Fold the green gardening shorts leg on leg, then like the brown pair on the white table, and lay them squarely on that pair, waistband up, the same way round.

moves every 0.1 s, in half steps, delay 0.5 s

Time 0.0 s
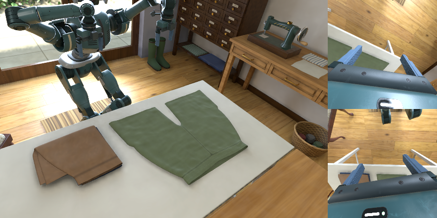C539 R427642527499600500562500578110e356602512 L520638573500600500562500578110e498597644

hold
B501501499
B505504496
B511508492
B517513488
B522517484
B527520480
B532523476
B537527473
B541530470
B544532468
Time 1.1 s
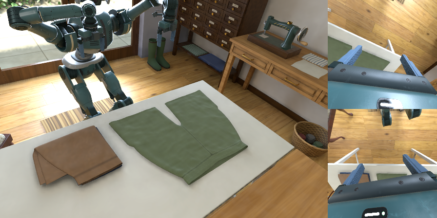C539 R430642527499600500564500577110e358602512 L523638570501600500564500577110e504597642

B546533466
B549535464
B551536463
B552537462
B552538462
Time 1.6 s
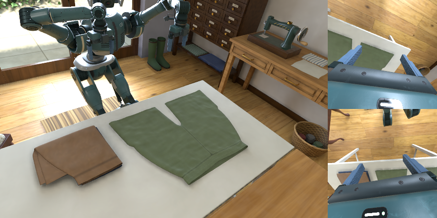C539 R443642523499600500570500571110e370602515 L540638558500600499571500571110e526597631

B552538462
B551537462
B551536463
B548534465
B546533467
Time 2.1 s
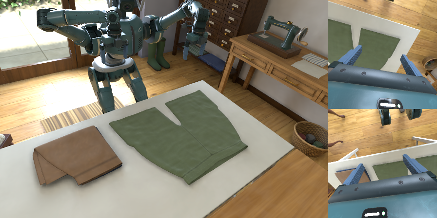C539 R463642514499600500580500560110e391602517 L563638534500600499580500560110e564597606

B543531468
B539528471
B535525474
B530522478
B525519482
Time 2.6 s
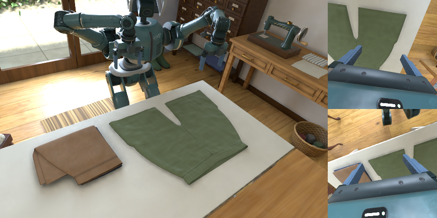C539 R478642504499600500587500550110e406602516 L581638513500600500587500549110e587597586

B520515485
B515511489
B509507493
hold
hold
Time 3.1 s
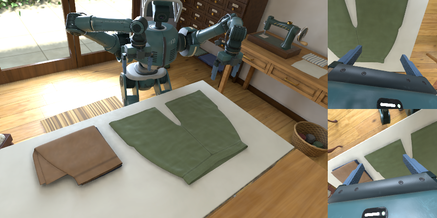C539 R490642495499600500591500541110e419602514 L593638492500600500592500540110e607597565

hold
hold
hold
hold
hold
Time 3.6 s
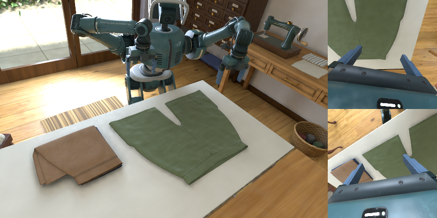C539 R494642491499600500593501537110e423602513 L597638485500600500593500537110e613597558

R515502510500504500500 L504502493500492503500
R531504518501508499500 L507504487500484506500
R539506524503512500500 L510506485500480508500
R540508525503512500500 L512506483500478508500
R543508528501512499500e531476501 L510506482500476508500
R545508526501514499500e532474502 L509508483500476508500
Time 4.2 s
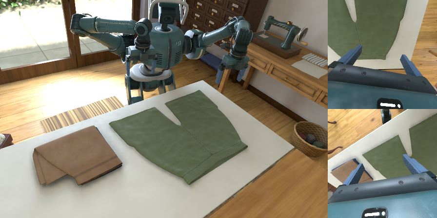C539 R493642492499600500593500537110e423602513 L596638486500600499593500537110e613597558

R546508528501514499500e535476499 L510508482500476508500
R547510529501514499500e537478498 L513508482500476508500
R549512531503516497500e538478499 L512510480501474510500
R550512529503516497500e541480500 L510510482501474510500
R550512529504516499500e545480501 L512514480500474508500
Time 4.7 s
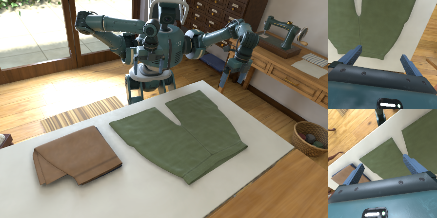C539 R503644497500600502596500528110e430597512 L599639482493600499584506553110e613600555

R552512531503516500500 L512514480498472510500
R553514532501518499500 L512514480500472511500
R553516532503518497500 L512514480500472511500
R550516532504518499500e548482507 L510516479500472511500
R552516534504518499500e551482510 L513516479500470511500
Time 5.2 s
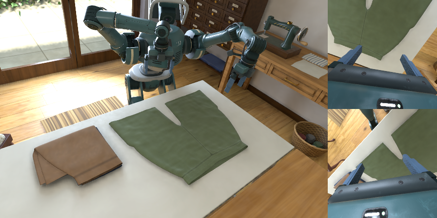C539 R517647506501600504599499513110e443590512 L602642476485599497567513573110e613604551

R554516534503520497500e554484510 L515518481500468511500
R553518532503520497500e552488508 L513518479500468511500
R552520531504520499500e554490510 L510520479500470511500
R552522531504520499500 L512520480500470511500
R552522531501520499500 L513520479500468511500
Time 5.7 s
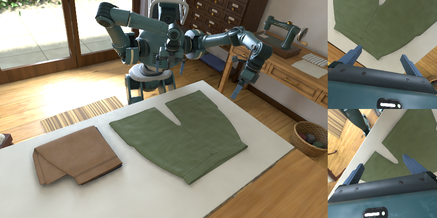C539 R529651513502600506600498498110e454586513 L605645471477597492547518586110e614608549

R549520531501520499500 L513520479500468511500
R546520531504520499500 L510522479500468511500
R547522529504520499500e549496517 L512522480500468511500
R546524528503520497500 L512522480500468511500
R546524528503522497500 L512522483500468511500
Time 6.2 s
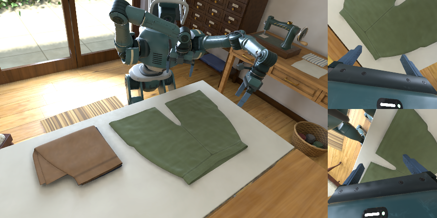C539 R543656522504600508598498479110e468583516 L608650466470594485519522596110e616612548

R542522526504520499500 L510524482500468511500
R540524525504520499493 L510524482500468511494
R539524524501518499500 L512524483500470511500
R538524522501514499487e542504521 L510524482498474510491
R538526522503512500500 L509528483498474510500
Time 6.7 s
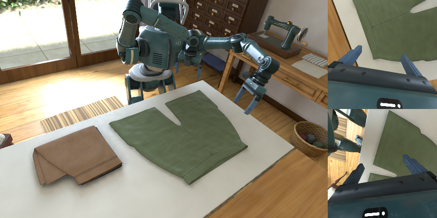C539 R556662530506599509592498461110e481582520 L611656461466591475488522597110e619615548

R533526521503512500493 L510528485500474508494
R533528521501514499500 L510528485501476510500
R532526519501512499494 L507530485500476508494
R532528519501512499500 L509532486500476508500
R529528519501512499495 L509532486500476508495
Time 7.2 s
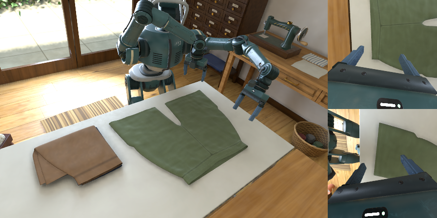C539 R566668536509599510584498446097e493583524 L614662456465587465459519589097e622618549

R527528516501512499500 L509532486500478508500
R525528515503510500494e527522494 L507532487500478508494
R524528513503510500500e526528484 L509532489500478508500
R522526512501510499500e522528482 L509530489498480507500
R514516509e511528471 L504520493498488504500
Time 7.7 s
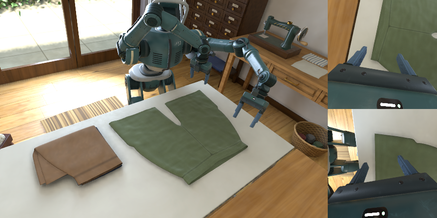C539 R575676541510599510577498436084e503586527 L616670452467584458439515578085e624622550

Re500532453
R500498497501502499500e494536445
Re496542443
Re498548446 L500500500
Re500554448
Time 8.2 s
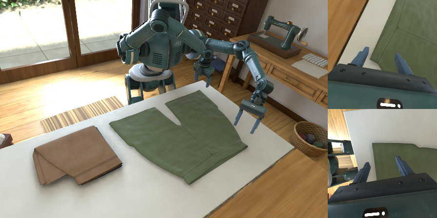C539 R582683545512599510570499429072e511592526 L619679449469582451424510564073e626625550

R500502497e501560452
Re502564456
R501502499500502500495e504568460 L500500500501498501495
R507508502500506500500e511562473 L502510496500492503500
R515518507500508500495e517542492 L503524492500486506495e507520499
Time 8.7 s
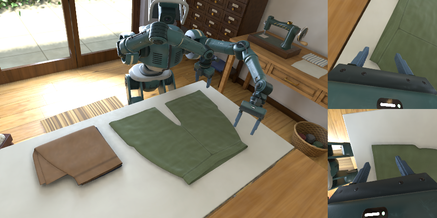C539 R582684545512599511570499428072e510602513 L619679448470581450422509562073e626625550

R517526512500508500500 L507532490501482507500e508528500
R517526512501508499496 L509532492501480507496e504518499
R515524510501508499500 L506530492500480506500
R514522509501508501496 L503530492498482507495
R514522509501508501500 L506530492498484507500
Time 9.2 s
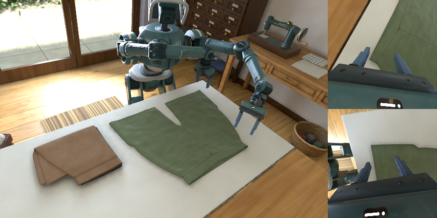C539 R583684545513599511569499427067e511619502 L619680448470581450421508560068e626626550

R513520507501508499500 L507528493500484506500
R507512504 L503518494500488503500
hold
R500502500
hold
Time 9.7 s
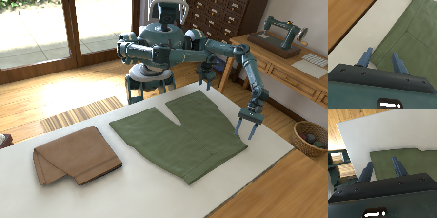C539 R587691548513599510563500422055e516623504 L620688445474579445411503546054e627630549

hold
R499506501 L498506504
R496514501 L497514506
R493522501 L494524508
R493526501 L494530508
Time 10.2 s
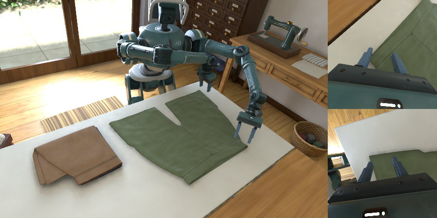C539 R589693549514598510560500420055e518624505 L621692444476579443408500539054e627632549

R494530503 L494532508e510520504
R496530501 L496530507
R499528501 L496526504
R499526501 L499524501
R500522500 L500522500
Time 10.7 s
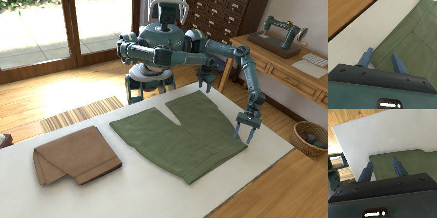C539 R588696549514598510560500420055e518625505 L620695445476579443408501539054e628632549

R500518500 L500518500
R501514499 L500512500
R501510499 L500516500
hold
hold
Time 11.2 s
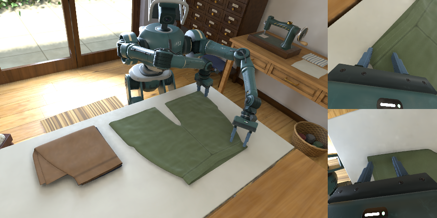C539 R587704550514598510560500420055e518629504 L619702447476579443408501539054e630636550

R502508496500500500495 L499514501504500502495
R503508494500500500490 L496512501504500502490
R504508493 L493510504
R503506494499500501494 L491508505501502501494
R504506493 L493508504
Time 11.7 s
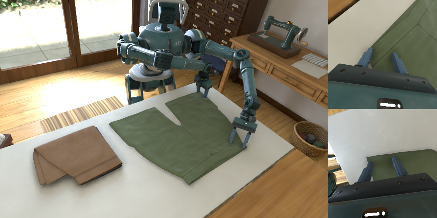C539 R587706549514598511560500420055e519630504 L619704447477578442408501539054e630637550

R504506493500500500495 L493508504503500500495
R504506493 L490508504503500500500
R504506493500500500494 L491508503503500500494
R504506493 L493508504
R503506494500500500495 L493508504501500501495
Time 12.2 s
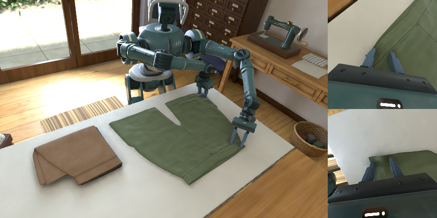C539 R588706549514598511560500420040e519630504 L618704447476578442408501539039e630637550

R504506493 L493508504
R504506493499500499494 L493508504501502501494
R504506493 L493508504
R504506493499500501494 L493508504503500500494
R506508492 L491508505
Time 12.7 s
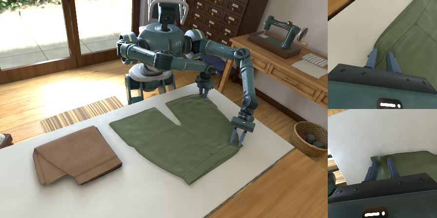C539 R589706547514598511560500420026e519631504 L617704448477578442408501539025e630636550

R504508493500500500493 L490508504503500500493
R503506492500500500493 L493508504501500501493
R504508493 L493508504
R504508493 L493510504
R503506494
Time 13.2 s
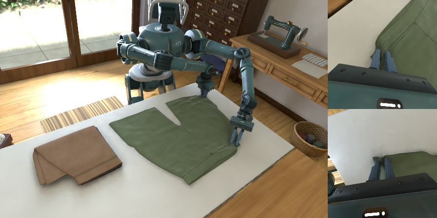C539 R590706546514598511560500420015e519631504 L615704448477578442408501539014e630635551

R503508494 L494508503503502500500
hold
hold
hold
hold
